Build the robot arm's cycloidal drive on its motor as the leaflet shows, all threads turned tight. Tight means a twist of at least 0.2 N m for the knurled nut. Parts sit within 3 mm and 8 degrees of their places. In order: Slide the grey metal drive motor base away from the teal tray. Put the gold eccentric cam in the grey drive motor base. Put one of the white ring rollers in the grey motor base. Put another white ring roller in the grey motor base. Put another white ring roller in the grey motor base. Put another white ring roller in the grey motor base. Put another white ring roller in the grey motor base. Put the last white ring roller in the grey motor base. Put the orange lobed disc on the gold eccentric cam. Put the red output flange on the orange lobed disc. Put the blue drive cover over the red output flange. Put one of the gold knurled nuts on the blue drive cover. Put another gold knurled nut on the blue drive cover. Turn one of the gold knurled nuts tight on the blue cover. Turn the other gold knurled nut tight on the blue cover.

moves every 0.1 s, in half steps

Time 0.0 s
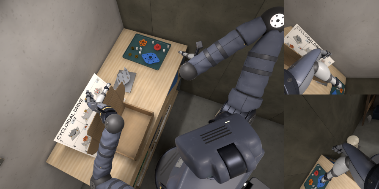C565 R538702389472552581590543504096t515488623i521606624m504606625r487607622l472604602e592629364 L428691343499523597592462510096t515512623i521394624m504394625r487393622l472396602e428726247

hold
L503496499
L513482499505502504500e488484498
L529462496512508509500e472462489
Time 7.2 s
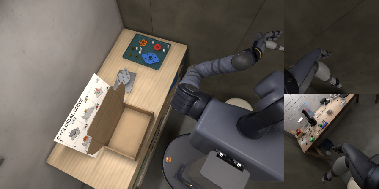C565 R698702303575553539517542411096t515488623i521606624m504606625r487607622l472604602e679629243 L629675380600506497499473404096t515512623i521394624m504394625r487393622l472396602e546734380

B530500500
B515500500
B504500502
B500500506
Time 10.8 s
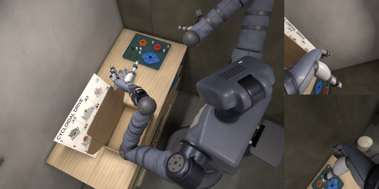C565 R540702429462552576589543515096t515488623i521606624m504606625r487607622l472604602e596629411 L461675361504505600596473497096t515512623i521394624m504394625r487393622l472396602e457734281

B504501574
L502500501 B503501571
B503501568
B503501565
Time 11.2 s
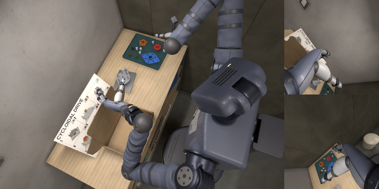C565 R506702420445552565583543536096t515488623i521606624m504606625r487607622l472604602e569629416 L446675336480505598594473521096t515512623i521394624m504394625r487393622l472396602e461734259

R503498500 B503501561
B503501557
B502501553
B502501548
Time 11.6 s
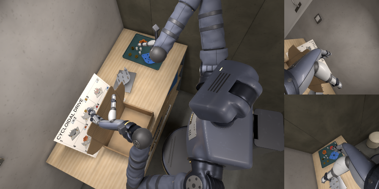C565 R484702410435552555576542549096t515488623i521606624m504606625r487607622l472604602e546629416 L439675317464505593589473536096t515512623i521394624m504394625r487393622l472396602e467734243

R503500500 B502501544
B502500540
B501500535
L501500502 B501500530
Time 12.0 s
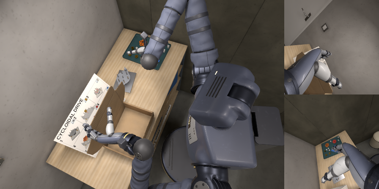C565 R471702401429552547570542558096t515488623i521606624m504606625r487607622l472604602e530629414 L436675303454505588585473546096t515512623i521394624m504394625r487393622l472396602e473734232

B501500524
L501498502 B501500519
B500500514
R501500502 L499500503500502500500 B500500509
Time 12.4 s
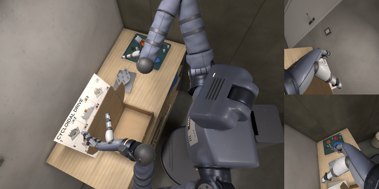C565 R465702396427552544567542561096t515488623i521606624m504606625r487607622l472604602e523629412 L435675297449505586582473550096t515512623i521394624m504394625r487393622l472396602e476734227

L501500502
R503500501
hold
hold
hold
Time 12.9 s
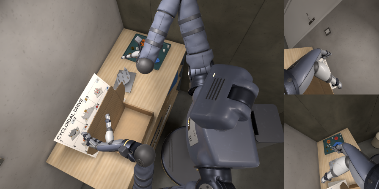C565 R465702396426552543566543562096t515488623i521606624m504606625r487607622l472604602e522629412 L435675296449505586582473550096t515512623i521394624m504394625r487393622l472396602e477734226

hold
R500510500e500510500 L500510500e500510500
R500528500e500528500 L500528500e500528500
R500542500e500542500 L500542500e500542500
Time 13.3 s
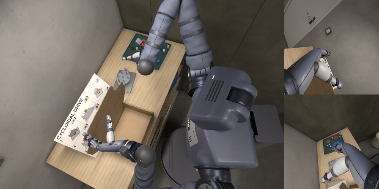C565 R465705396426552543566543562096t515488623i521606624m504606625r487607622l472604602e522632412 L436678296449505586582473550096t515512623i521394624m504394625r487393622l472396602e477737226

R500546500e497544499 L500548500e502546499
R500544500e497542499 L500546500e502544499
R500536500e503540501 L500536500e497538502
R502520499e504526500 L500518500e495522503
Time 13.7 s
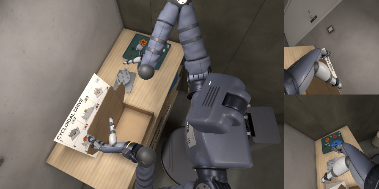C565 R465714396426552543566542562096t515488623i521606624m504606625r487607622l472604602e522641412 L435687296449505586582473550096t515512623i521394624m504394625r487393622l472396602e477747226

hold
L502498499
hold
hold
hold
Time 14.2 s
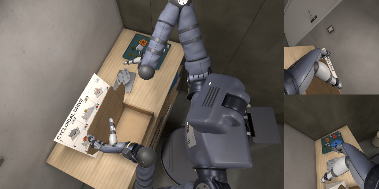C565 R465715396426552543566543562096t515488623i521606624m504606625r487607622l472604602e522642412 L435688296449505586582473550096t515512623i521394624m504394625r487393622l472396602e477747226

Rm500497500
Ri498500500m500480498r500487501l500497502
Ri496500500m501453483r500460494l502476507
Ri495500500m502443459r502439468l506444494
Ri496500500m502459454r503448451l507438465
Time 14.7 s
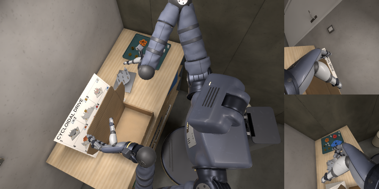C565 R465715396426552543566543562086t515488623i518605624m505572617r487580620l473590608e522642412 L436688296449505586582473550096t515512623i521394624m504394625r487393622l472396602e477747226

Rm501483466r502474452l505460454
Rr501494473l502489463
Rm500500495l500500487
Rl501500497
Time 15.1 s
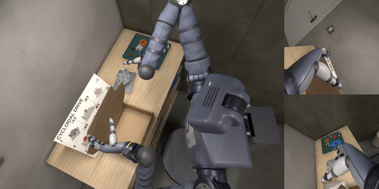C565 R465715396426552543566543562072t515488623i515605624m506544575r490540567l479538562e522642412 L435688296449505586582473550096t515512623i521394624m504394625r487393622l472396602e477747226

Rr500500499l501500498
R498500501497504504500
R496498505492510511500
R494498506488514520500
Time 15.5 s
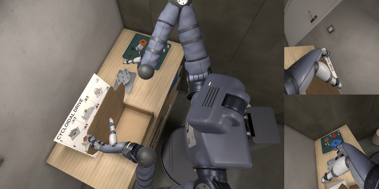C565 R465715396426551544567547558072t515488623i515605624m506544574r490540566l479538561e523643412 L435688296449505586582473550096t515512623i521394624m504394625r487393622l472396602e477747226

R493500508485520527500l500501499e513524523
R494500510479528532500e514534529
R492500514475534537500e518538533
R492500518470538542500e525542532
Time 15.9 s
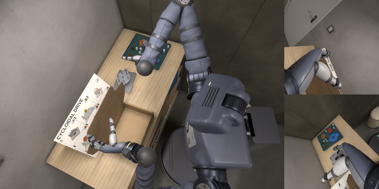C565 R463714399425540552563569537072t515488623i515605624m506544574r490540566l479539560e526650418 L435688296449505586582473550096t515512623i521394624m504394625r487393622l472396602e477747226

R492504518466544546500e527550536
R493506520464550550500e525558537
R494508522460556552500e527564536
R496512521456562552500e527570533
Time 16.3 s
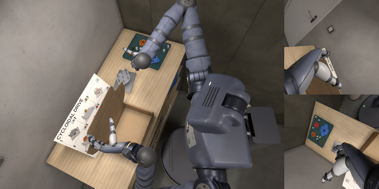C565 R462715404435531569538592495072t515488623i515605624m506544574r490540566l479539560e532661426 L436688296449505586582473550096t515512623i521394624m504394625r487393622l472396602e477747226

R496516521451566552500
R495520519448568551500 L500500500
R495524516447572550500
R496528514446574546500
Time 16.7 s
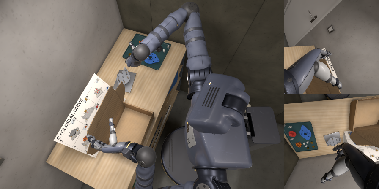C565 R462720409462541583488587452072t515488623i515605624m506544574r490540566l479539560e538678431 L436688296449505586582473550096t515512623i521394624m504394625r487393622l472396602e477747226

R492528511443576545500
R490530508441576542500
R489530504443574538500
R489530501443570534500
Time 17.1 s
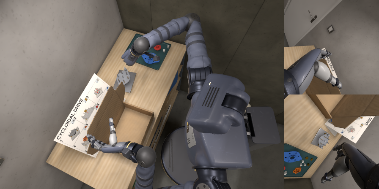C565 R461727410491568572434551444072t515488623i515605624m506544574r490540566l479539560e542698433 L435688296449505586582473550096t515512623i521394624m504394625r487393622l472396602e477747226

R487530498443568529500
R486528499446564526500
R485524497450560521500e511562487
R485522497453554519500
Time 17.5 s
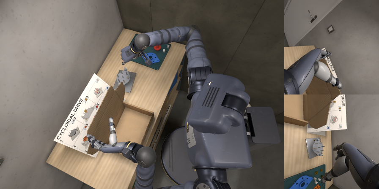C565 R458734409503592540406516471072t515488623i515605624m506544574r490540566l479539560e545715430 L435688296449505586582473550096t515512623i521394624m504394625r487393622l472396602e477747226

R486520496458548514500
R486518496463542511500
R488514495469536510500
R491510496474528507500
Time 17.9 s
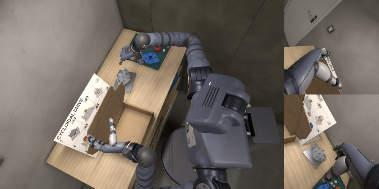C565 R455738407503599511400503500072t515488623i515605624m506544574r490540566l479539560e545725427 L435688296449505586582473550096t515512623i521394624m504394625r487393622l472396602e477747227

R492506498481520506500
R495504498489514504500
R497504499495506503500
R500502500
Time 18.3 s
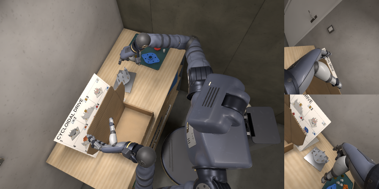C565 R454740406500600500401500511072t515488623i515605624m506544574r490540566l479539560e545729425 L435688296449505586582473550096t515512623i521394624m504394625r487393622l472396602e477747227

R502500499500500500500
hold
R500500500
R498506501500498500500t500508501i500487501
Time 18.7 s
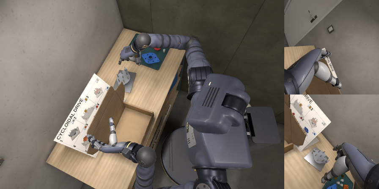C565 R454740406500600500401500511072t515488623i515605624m506544574r490540566l479539560e546729425 L435688296449505586582473550096t515512623i521394624m504394625r487393622l472396602e477747227

R495520498500494500500t500512501i500483501
R494530497500492500500t500512501i500485501
R492532498500492500500t500513500i500487500
R492532498500492500500t500513500i500486500
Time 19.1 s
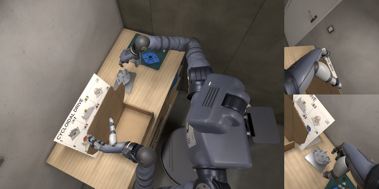C565 R452746406500600500400500505046t515504624i515585625m506544574r490540566l479539560e546731424 L435688296449505586582473550096t515512623i521394624m504394625r487393622l472396602e477747227

R492532498500492500500t500513500i500488500
R493534499500492500500t500512500i500488500
R492534498500492500500t500511500i500489500
R492532498500492500500t500510500i500489500
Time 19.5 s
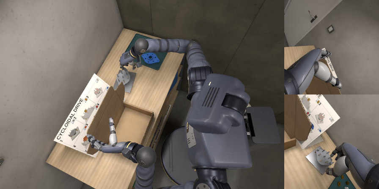C565 R451752405500600500400500500026t515517624i515571625m506544574r490540566l479539560e547734422 L435688296449505586582473550096t515512623i521394624m504394625r487393622l472396602e477747227

R494532497500492500500t500509500i500495500
R494532497500492500500t500510500i500496500
R492532498500492500500t501508498i501490497m500500499r500500499l500500499
R492530498500492500500t500501500i500498500m500499500l500499500
